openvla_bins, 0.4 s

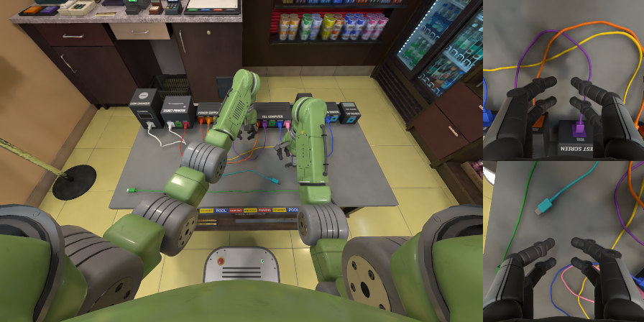R 190 -6 716, -2 54 84, -48 -75 47, 24, tips 18 -20 147, 18 20 147, -18 20 147, -18 -20 147. L 15 -121 793, 0 54 84, -100 1 -1, 21, tips 18 18 147, 18 -18 147, -18 -19 146, -18 19 147. Base. Head 0 58. Camera 678, 0 -53 -85

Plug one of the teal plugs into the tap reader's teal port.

111 141 123 129 157 177 48 128 128 128 128 128 128 128 128 128 128 128 128 128 128 128 128 128 128 43 128 128 128 128 128 128 128 128 128 128 128 128 128 128 128 128 128
